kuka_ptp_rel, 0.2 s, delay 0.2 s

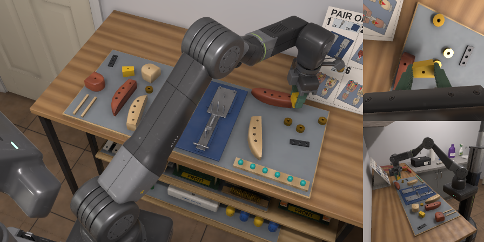R joints 30 56 48 0 76 38, 603 -392 86, 0 0 -100, -93 -37 0, 39. Torso joints 453. Base. Camera -282 -285 993, 60 18 -78, 28 -96 0

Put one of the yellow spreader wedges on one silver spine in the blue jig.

PTP_REL {A1 -1.91, A2 -1.79, A3 2.98, A4 -0.06, A5 -1.19, A6 -14.44}
GRIP(29.0)
